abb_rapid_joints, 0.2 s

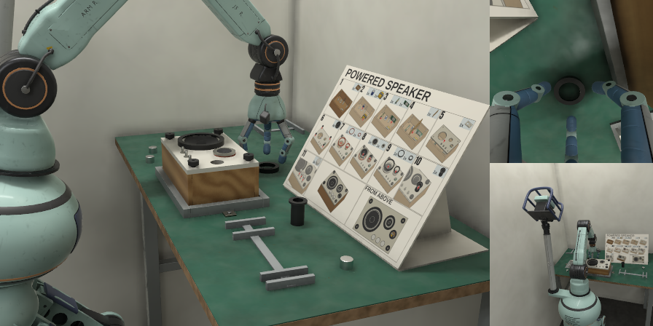R joints -3 29 98 0 43 -122, 492 27 39, 0 0 -100, -57 82 1, 72, tips 0 -44 146, 38 22 147, -38 22 146. Torso joints 209. Base. Camera -30 -1246 481, 33 89 -32, 94 -34 0
MoveAbsJ [-2.9,29.3,97.6,-0.3,43.1,-121.9], vmax, fine, tool0;
g_MoveTo 71.9;
Set_thumb [0.0,-43.9,146.4];
Set_index [38.1,22.4,146.7];
Set_middle [-37.8,22.1,146.3];
Set_torso [208.6];
Set_base [0.0,0.0,0.0];

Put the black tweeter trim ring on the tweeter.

MoveAbsJ [-2.5,31.1,97.3,0.0,41.3,-122.6], vmax, fine, tool0;
g_MoveTo 72.2;
Set_thumb [0.0,-43.3,146.8];
Set_index [38.4,22.2,146.6];
Set_middle [-38.0,21.9,146.5];
Set_base [-0.1,0.0,0.0];
